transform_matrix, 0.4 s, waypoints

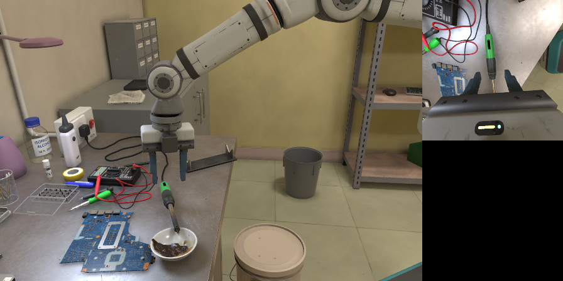R 762 -254 78, 6 1 -100, -99 16 -6, 54. Camera 928 409 452, -35 -85 -39, -92 40 -3
matrix: -0.154 -0.986 0.058 0.762 -0.988 0.155 0.012 -0.254 -0.021 -0.055 -0.998 0.078; gripper: 0.054

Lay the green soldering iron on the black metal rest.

matrix: -0.156 -0.986 0.059 0.765 -0.988 0.156 0.004 -0.256 -0.013 -0.058 -0.998 0.072
